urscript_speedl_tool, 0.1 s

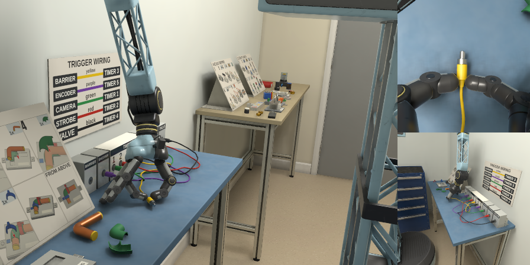R -108 476 1080, 10 88 -47, -90 -12 -42, 8, tips 0 -19 157, 30 112 167, 0 12 160, -30 113 167. Camera 1350, 2 25 97, 100 -6 0

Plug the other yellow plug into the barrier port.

speedl(in_tool([0.031, 0.009, -0.061, 0.00, 0.00, 0.00]), a=5)
rq_move(255)
set_thumb([0.000, -0.010, 0.004])
set_index([0.000, 0.015, -0.021])
set_middle([0.000, 0.000, 0.000])
set_ring([0.000, 0.004, -0.012])
